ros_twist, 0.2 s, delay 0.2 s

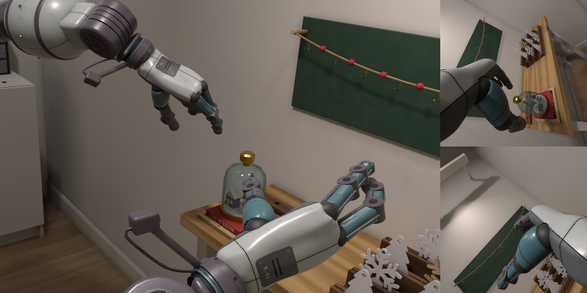R 741 -206 318, 65 75 12, 70 -65 31, 119, tips 21 -14 152, 30 130 154, 6 130 155. L 761 214 253, 46 25 -85, -65 75 -13, 53, tips 22 -8 153, 21 -109 155, 9 -54 93. Camera 409 -632 557, 41 84 -35, 91 -41 8

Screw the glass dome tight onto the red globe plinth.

right_twist: {linear: {x: 0.000, y: 0.000, z: 0.000}, angular: {x: 0.00, y: 0.00, z: 0.00}}
right_gripper: {position: 0.119}
right_thumb: {thumb_x: 0.000, thumb_y: 0.000, thumb_z: 0.000}
right_index: {index_x: 0.000, index_y: 0.000, index_z: 0.000}
right_middle: {middle_x: 0.000, middle_y: 0.000, middle_z: 0.000}
left_twist: {linear: {x: 0.002, y: 0.002, z: 0.001}, angular: {x: 0.00, y: 0.00, z: 0.00}}
left_gripper: {position: 0.053}
left_thumb: {thumb_x: 0.000, thumb_y: 0.000, thumb_z: 0.000}
left_index: {index_x: 0.000, index_y: 0.000, index_z: 0.000}
left_middle: {middle_x: 0.000, middle_y: 0.000, middle_z: 0.000}
